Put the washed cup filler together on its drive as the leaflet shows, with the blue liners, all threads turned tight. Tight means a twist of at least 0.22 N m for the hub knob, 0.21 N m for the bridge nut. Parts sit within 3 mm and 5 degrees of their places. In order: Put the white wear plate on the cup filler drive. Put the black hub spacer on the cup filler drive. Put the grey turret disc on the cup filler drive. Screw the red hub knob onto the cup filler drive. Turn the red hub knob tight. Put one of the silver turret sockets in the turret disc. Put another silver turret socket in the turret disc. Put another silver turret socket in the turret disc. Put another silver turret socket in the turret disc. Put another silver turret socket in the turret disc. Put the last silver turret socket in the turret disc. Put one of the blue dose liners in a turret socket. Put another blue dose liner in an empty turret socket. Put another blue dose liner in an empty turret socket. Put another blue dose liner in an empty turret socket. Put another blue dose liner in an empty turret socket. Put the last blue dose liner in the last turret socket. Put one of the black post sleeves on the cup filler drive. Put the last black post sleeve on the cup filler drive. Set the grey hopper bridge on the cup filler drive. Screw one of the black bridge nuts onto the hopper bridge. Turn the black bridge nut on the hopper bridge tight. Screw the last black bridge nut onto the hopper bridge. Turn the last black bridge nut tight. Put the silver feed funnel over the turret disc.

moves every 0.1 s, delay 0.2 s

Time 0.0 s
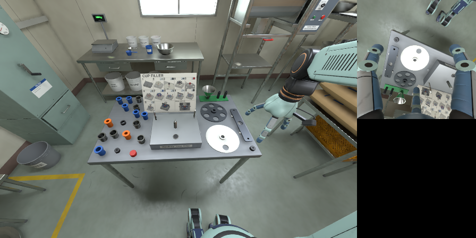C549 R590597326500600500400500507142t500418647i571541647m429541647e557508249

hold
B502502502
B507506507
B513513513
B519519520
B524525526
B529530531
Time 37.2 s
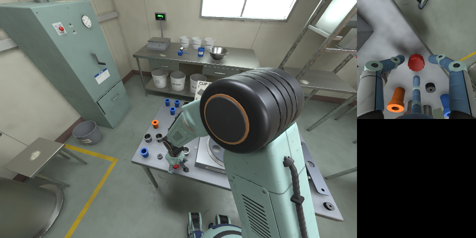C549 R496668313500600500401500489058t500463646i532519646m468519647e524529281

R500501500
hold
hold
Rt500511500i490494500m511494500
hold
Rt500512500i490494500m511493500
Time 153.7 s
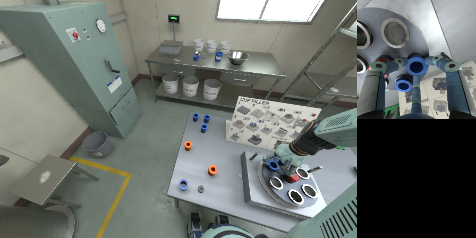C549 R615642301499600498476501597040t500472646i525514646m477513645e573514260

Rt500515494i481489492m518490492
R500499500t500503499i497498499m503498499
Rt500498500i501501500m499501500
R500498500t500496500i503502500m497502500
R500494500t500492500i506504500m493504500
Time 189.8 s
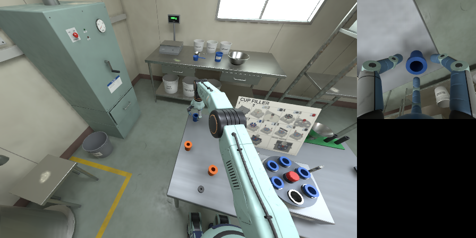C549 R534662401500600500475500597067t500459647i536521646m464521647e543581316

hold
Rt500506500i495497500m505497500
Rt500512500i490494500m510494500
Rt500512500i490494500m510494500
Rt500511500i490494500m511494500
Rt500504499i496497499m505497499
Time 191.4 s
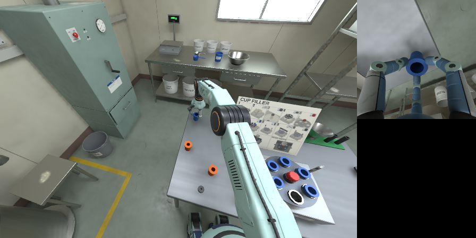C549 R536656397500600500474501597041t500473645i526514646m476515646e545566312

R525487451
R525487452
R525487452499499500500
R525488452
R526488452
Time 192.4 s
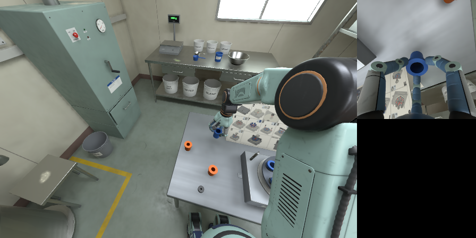C549 R562641347500600501474499596041t500473645i526514646m476515646e557521277

R529487455
R530487457
R532486458
R533485459
R534484459
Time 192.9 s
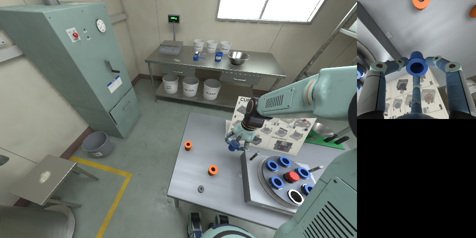C549 R576635325500600501473499596041t500473645i525515646m475514646e559513262

R535484461
R536485461499499499500
R536485462
R536484462
R537485461
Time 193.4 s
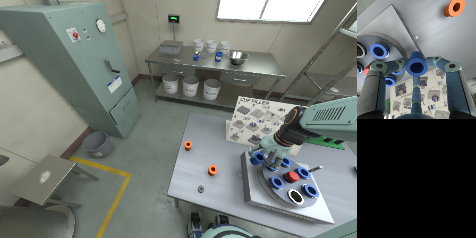C549 R596626300500600501472499596041t500473645i525515646m475514646e557507243

R537490461t500522490i470483482
R537495461498499500500
R534505463
R530515466
R522518475499500499500
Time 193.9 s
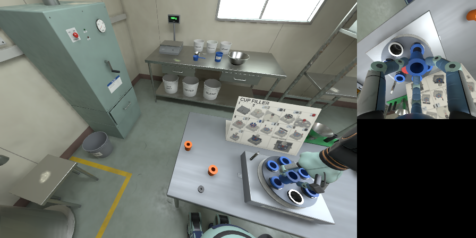C549 R613620281500600501471499596041t500473645i525515646m475514646e555506240

R513517485
R506510494
R502503499
hold
hold
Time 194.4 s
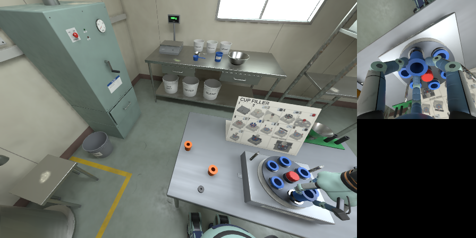C549 R623628269500600500471500596041t500473645i525515646m475514646e562507243

R501502500501500499500
R501505500
R500506500
R500507500
R500509500
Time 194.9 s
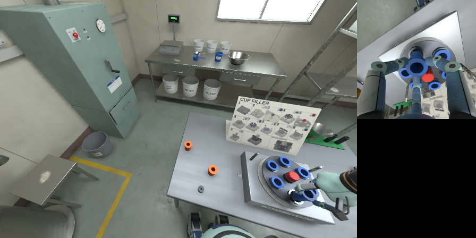C549 R623629269501600501471500596041t500473645i525515646m475514646e563507244

R500510500
R500512500
R500515500
R500516500
R500515500
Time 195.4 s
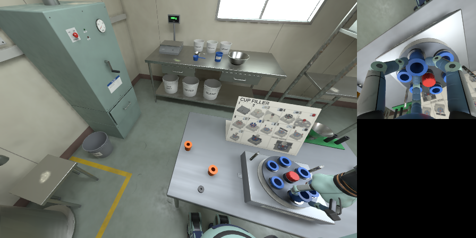C549 R623634269501600501471500596041t500473645i525515646m475514646e566508246

R500512500
R500509500
hold
R500501500
hold
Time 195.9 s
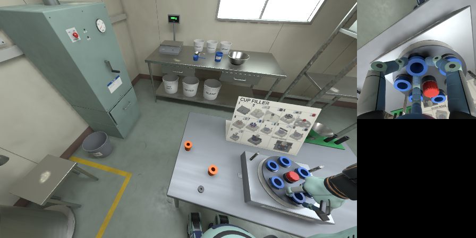C549 R623642269501600500471500596041t500473645i525515646m475514646e572510249

hold
Rt500512496i484491493m516490493
R500499500t500499500i499500500m501500500
R500498500t500498500i502501500m498501500
R500497500t500497500i503502500m497502500
R500495500t500492500i507504500m493504500
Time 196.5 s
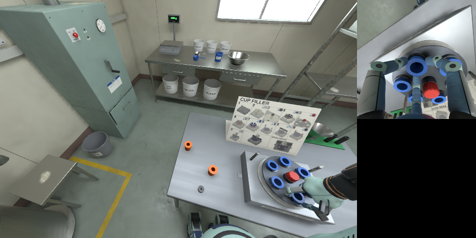C549 R623642269501600501471500596044t500471646i526515646m474515646e572510249

R500492500t500491500i508505500m492504500
R500487500i505503500m495503500
R500483500
R500481500
R500481500
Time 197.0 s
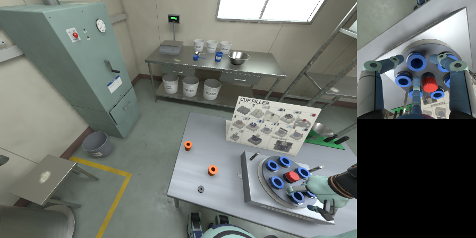C549 R623636269501600501471500596063t500461646i534520646m466519646e567509246

R500488500
hold
R500500500
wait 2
B499498500
B499496501
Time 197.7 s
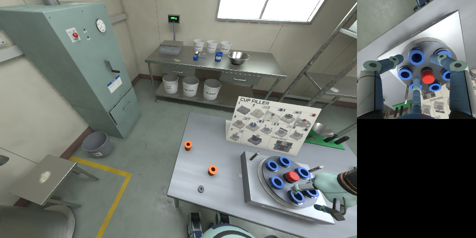C549 R623631269501600501471500596063t500461646i534520646m466520646e564508244

B498493502
B498490502
B497487503
B496484504
B495481504
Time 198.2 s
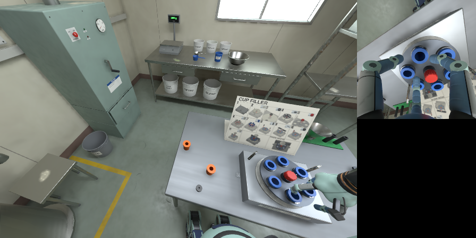C549 R623630269501600501471500596063t500461646i534520646m466520646e563508244

B495478504
B495476505
B494474506
B493472507
B493470507
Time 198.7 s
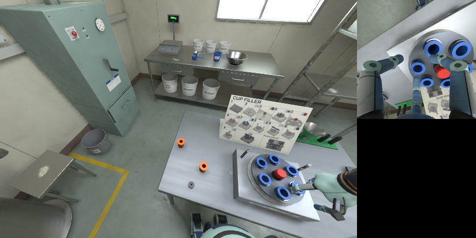C549 R623631269501600501471500596063t500461646i534520646m466520646e564508244

B492468507
B492466507
B492465508
B491463508
B491462509
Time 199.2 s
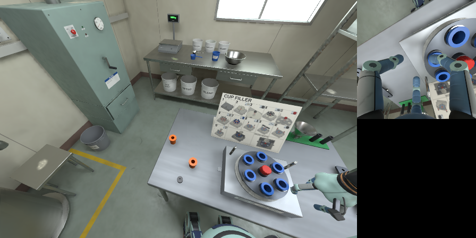C548 R623631269501600501471500596063t500461646i534520646m466520646e564508244

B491462509
B491461509
B491460508
B491460509
B490461509
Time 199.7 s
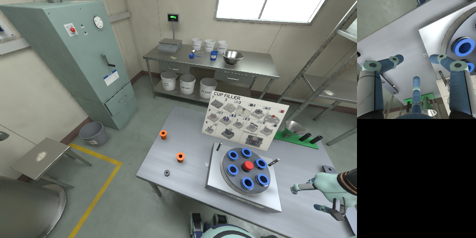C549 R623630269501600501471500596063t500461646i534520646m466520646e562508245

B490461509
B491461508
B491461508
B491463508
B492464508
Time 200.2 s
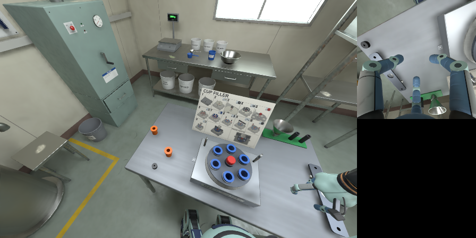C548 R623630269501600501471500596063t500461646i534520646m466520646e562508245

B492465508
B492467508
B492469507
B493471507
B494473506
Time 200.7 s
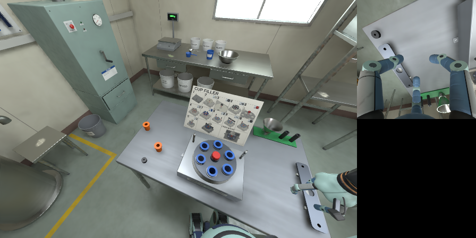C549 R623631269501600501471500596063t500461646i534520646m466520646e562508245

B494475506
B495477505
B495480504
B496483504
B496486503
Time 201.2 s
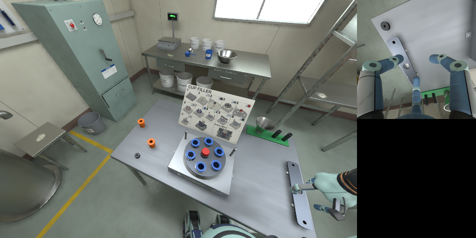C548 R623631269501600501471500596063t500461646i534520646m466520646e563508244

B497488503
B498491502
B499494501
hold
hold
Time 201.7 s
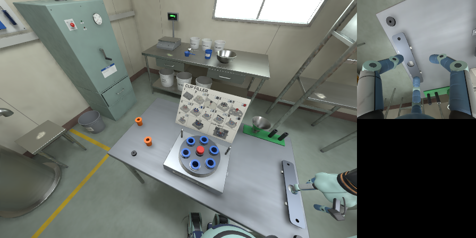C548 R623631269501600501471500596063t500461646i534520646m466520646e563508244

R504495507500499500500t500501500i499499500m502499500
R509492517500497500500t500507500i494497500m506497500
R517497530500496500500t500506499i492495498m508495498
R523504540500495500500t500503500i497499500m503498500
R526508545500494500500t500503501i497498501m503498501
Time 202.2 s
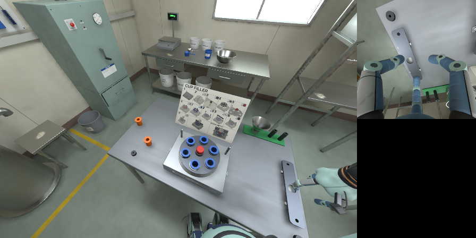C548 R626629275501600501469500595055t500464646i531518646m469518646e565508245

R526510546500494500500m502499501
R526510547500494500500t500504501i497498501
R527510547501494500500t500508498i490494497m510494497
R528510548501494499500t500517494i479488491m521488491
R527510547501494499500t500499500i501501500m499501500
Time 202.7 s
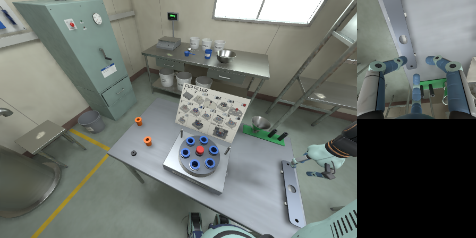C549 R640633299500600499458501591045t500470647i526515647m474515646e580516259

R527511548501494500500t500494502m492505503
R527510547501494500500
R527510548501494499500i505503502
R526510547501494499500
R527511547500494500500
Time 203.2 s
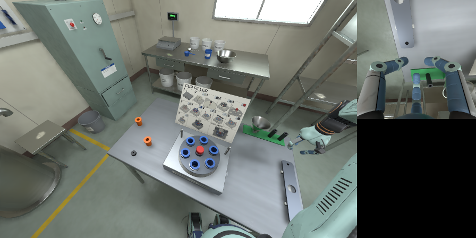C549 R654639324500600499448501586041t500471646i524514646m475514646e595531274

R527512547500494500500
R526513546501494499500
R524514542501495499500
R519512533501496500500
R513510521501497500500
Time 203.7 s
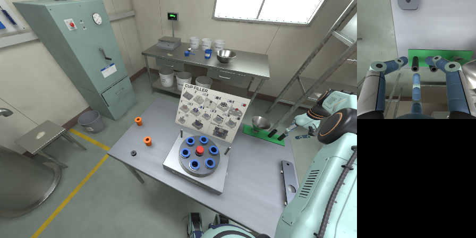C549 R668645349500600499439501579043t500471646i526515647m475515647e607557289

R507505510
hold
hold
hold
hold
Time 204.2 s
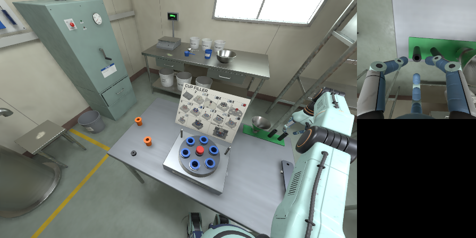C549 R673648357500600499437501577043t500471646i526515647m475515647e614582294

hold
R500500501
hold
hold
hold
R499507498
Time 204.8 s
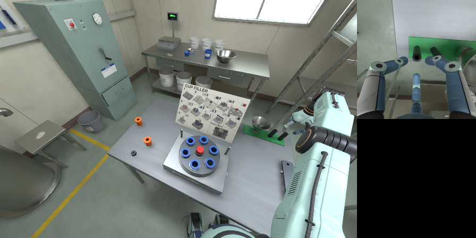C549 R673648357500600499437501577043t500471646i526515647m475515647e614582294

R498515495
R498519496
R498521497
R499519499
R500514500
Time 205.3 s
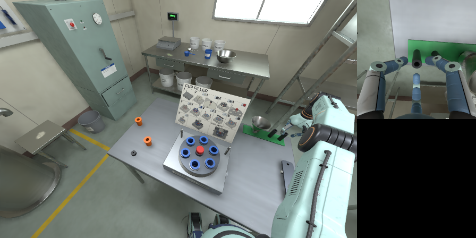C549 R672655356500600499437501577043t500471646i526515647m475515647e613579294

R500507500
hold
R500500500
hold
Rt500506500i495497500m505497500
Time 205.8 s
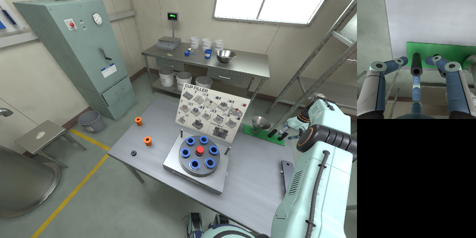C549 R672660355500600499437501577043t500471646i526515647m475515647e613580294

Rt500512500i489494500m510494500
Rt500512500i489494500m510494500
Rt500511500i489494500m511494500
Rt500506497i492495496m508495496
Rt500513493i483489489m516491490
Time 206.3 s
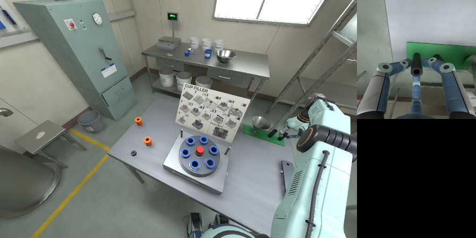C549 R672660355500600499437501577022t500482647i516510647m483510647e613580294

R500499500t500517490i478486484m521488485
R500494500i479487486m519489487
R499487500m518490488
R493479498m518490489
R484473495
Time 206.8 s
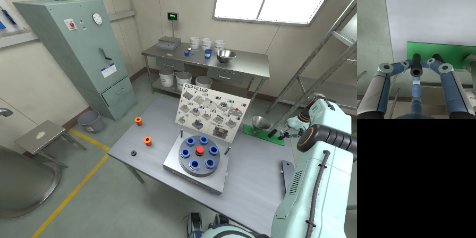C549 R672658355500600499437501577017t500483646i515509646m486508645e613580294

R469473490t500518490i479486485m519489488
R456477486
R451480483t500520488i476484482m522488485
R450481483t500522487i473482480m525486483
R450481484t500523486i472481478m526485481
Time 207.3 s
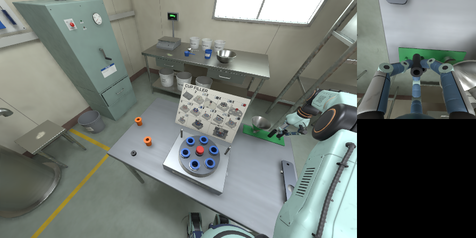C549 R654645350501600500437501577017t500484646i515509646m486508645e600550289

R450481484
R451482484499499501500
R450482484
R450482484
R451481484
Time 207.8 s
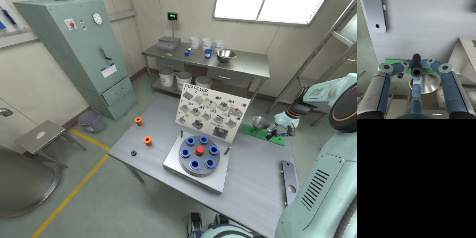C549 R627634342501600500436501577016t500484645i514509646m487508645e582529279

R451481484
R451482484
R451482484
R450481485
R450482485
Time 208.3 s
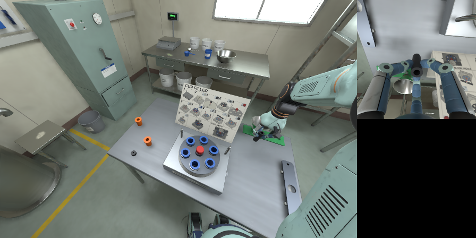C549 R600624333501600500436501577016t500484645i514509646m487508645e566516266

R450485484500499500500
R451489485i473480478m525485482
R454493486
R464499489
R475503493
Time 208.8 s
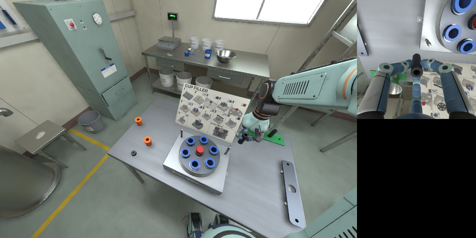C548 R574617325502600500435501576016t500484645i515509646m487508645e556509251

R487503497
Rt500518490i479483484m519489488
Rt500516492i481484486m516490490
R500500500499500501500
R500500500
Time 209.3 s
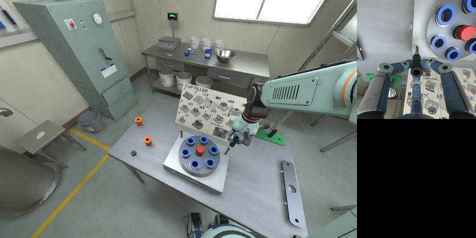C549 R567618323501600500435501576017t500484646i515509646m487508645e555508249

hold
hold
R500501501
R500502502499500501500
R500502503498500501500
R500503502498500501500
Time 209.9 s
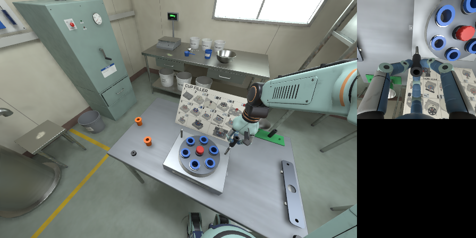C549 R567618323500600499435501576017t500483646i515508646m487508645e555508250

R500505501
R500507500499500500500
R500509500
R500510500
R500513500
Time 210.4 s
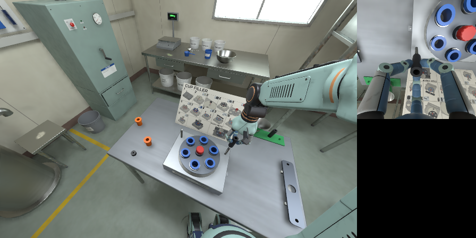C549 R567621323499600496435502576017t500483646i515508646m487508645e556509254

R500516500t501517491m515490491
R500518500
R500518500
R500518500
R500518501
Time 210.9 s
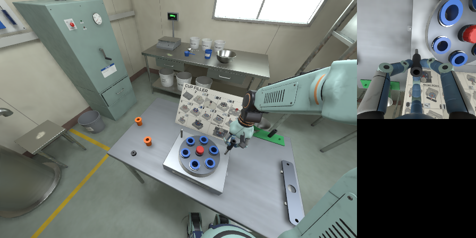C549 R567629323499600496435503576017t500483646i515508646m487508645e557512259

R500518501
R500518500
R500517499
R500516500t501518490
R500513500
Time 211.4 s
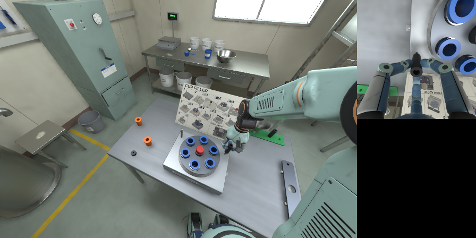C549 R567638324499600496435503576017t500483646i515508646m487508645e557514265

R500509500
hold
R500501500
Rt501518490i480484485m514490492
hold
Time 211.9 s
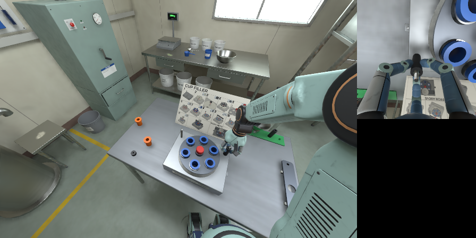C549 R567644324499600496435502576017t500483646i515508646m486508645e558516269

Rt501514493i484488490m511492494
Rt500505498i495496497m504497498
R500499500t500499500i501500500m499501500
Rt500497500i503501500m497502500
R500498500t500495500i504502500m496502500
R500494500t500489500i509506500m490506500
R500489500i508505500m491505501
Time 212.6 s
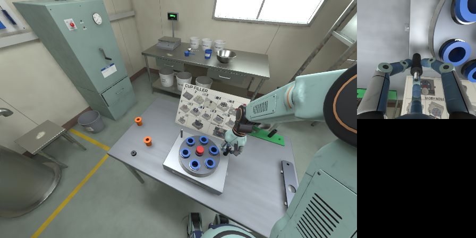C549 R567644323499600496435502576022t500481646i517510647m485509646e558516268

R501479500t500494500
R504470502i502501500
R517468507
R531472513
R542482519
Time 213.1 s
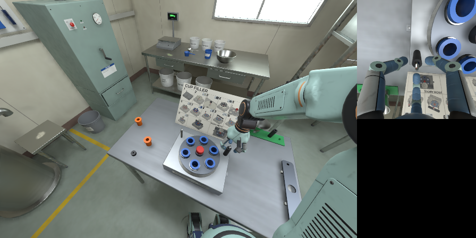C549 R568635324499600496435502576042t500470646i526515646m475514646e557513262

R547494521500499500500
R548503522500497500500
R549506522501494499500
R548507522501493499500
R549506521501493499500
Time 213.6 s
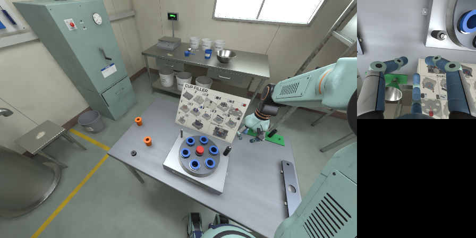C549 R590627333498600496434502575043t500470646i526515646m475514646e564516268

R549507522501494499500
R548507522501494499500
R548507522501494499500
R549507522501493499500
R548508522501493499500
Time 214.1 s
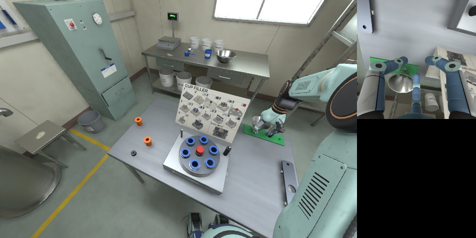C549 R616631345499600497425501566043t500470646i526515646m475514646e577527280

R548509521502494499500
R547513521502494499500
R545517521501493499500
R541523519501494499500
R536527516501495499500
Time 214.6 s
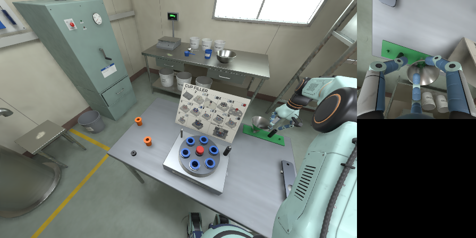C549 R642636356499600498417500557043t500470646i526515646m475514646e593545290

R525524511501496499500
R515519508501497499500
R507510504501498499500
hold
hold
